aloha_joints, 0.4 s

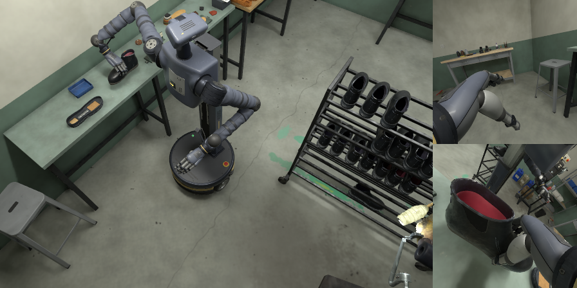R joints 71 117 -95 102 126 -87 -128, 177 -529 957, 1 0 -100, -24 97 -1, 65, tips 16 3 126, 21 82 125, 4 84 125, -12 85 122, -27 82 110. L joints -51 12 10 134 45 -17 -1, 328 230 869, 51 -40 -76, -86 -26 -44, 96, tips 15 12 123, 21 -106 124, 4 -106 125, -13 -107 122, -28 -104 102. Torso joints 733. Base. Camera 727 903 2283, -37 -38 -85, -70 71 -1
[-0.886, 0.206, 0.171, 2.342, 0.788, -0.289, -0.023, 1.00, 0.015, 0.012, 0.123, 0.021, -0.106, 0.124, 0.004, -0.106, 0.125, -0.013, -0.107, 0.122, -0.028, -0.104, 0.102, 1.237, 2.038, -1.658, 1.779, 2.194, -1.518, -2.227, 0.68, 0.016, 0.003, 0.126, 0.021, 0.082, 0.125, 0.004, 0.084, 0.125, -0.012, 0.085, 0.122, -0.027, 0.082, 0.110, 0.733, 0.000, 0.000, 0.000]

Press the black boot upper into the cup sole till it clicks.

[-0.887, 0.208, 0.171, 2.341, 0.790, -0.287, -0.023, 1.00, 0.015, 0.012, 0.123, 0.021, -0.106, 0.124, 0.004, -0.106, 0.125, -0.013, -0.107, 0.122, -0.028, -0.104, 0.102, 1.260, 2.040, -1.527, 1.775, 2.313, -1.384, -1.821, 0.52, 0.018, 0.063, 0.110, 0.020, 0.046, 0.114, 0.005, 0.065, 0.120, -0.012, 0.078, 0.121, -0.027, 0.080, 0.110, 0.733, 0.000, 0.000, 0.000]
